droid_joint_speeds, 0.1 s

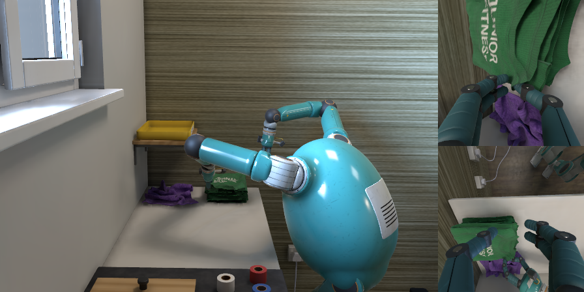R joints 139 87 -97 127 -71 75 117, 425 -198 193, 14 11 -98, -63 78 0, 45, tips 0 -31 146, 12 30 146, -12 30 147. L joints 122 45 -103 89 -99 22 -149, 638 -60 92, 44 -57 -69, -43 54 -72, 8, tips 0 13 145, 12 -12 146, -12 -12 146. Torso joints 400. Base. Camera -625 1473 702, 60 -77 -21, -79 -62 1

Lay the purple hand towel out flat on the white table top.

[0.00, 0.00, 0.00, 0.00, 0.00, 0.00, 0.00, 0.65, 0.000, 0.000, 0.000, 0.000, 0.000, 0.000, 0.000, 0.000, 0.000, 0.01, 0.00, 0.01, 0.00, 0.03, 0.01, -0.03, 0.85, 0.000, 0.025, 0.000, 0.000, -0.022, -0.001, 0.000, -0.024, -0.001, 0.000, 0.000, 0.000, 0.00]
